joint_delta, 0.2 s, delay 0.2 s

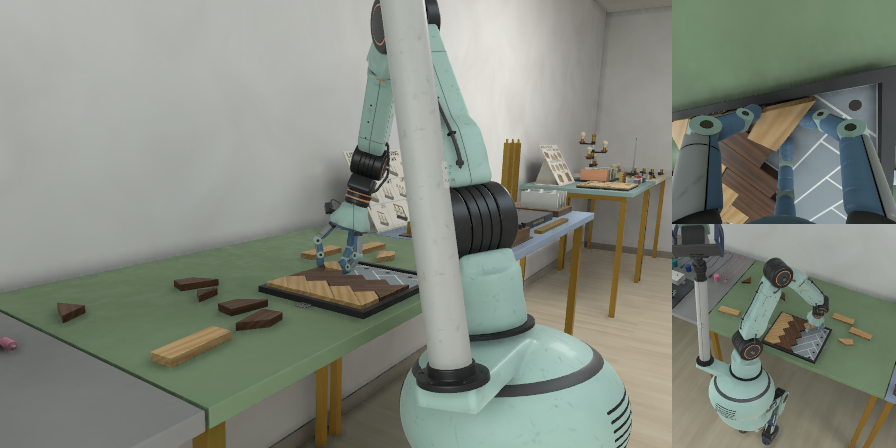R joints 36 14 122 38 39 68, 353 -184 824, 20 20 -96, -67 -69 -29, 44, tips 0 -37 147, 21 16 145, -21 16 145. Torso joints 147. Base. Camera -373 793 1130, 59 -79 -17, -80 -60 2

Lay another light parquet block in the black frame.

R498500501500500501520t500496500i515505502m485505502 B500500500
